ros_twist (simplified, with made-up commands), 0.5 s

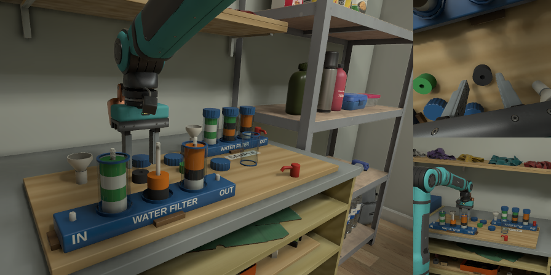R 644 -101 65, 0 0 -100, 9 100 0, 47. Camera 144 185 267, 70 -67 -25, -68 -73 5

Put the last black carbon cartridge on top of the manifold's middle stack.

twist: {linear: {x: 0.003, y: 0.004, z: -0.049}, angular: {x: 0.00, y: 0.00, z: 0.00}}
gripper: {position: 0.047}
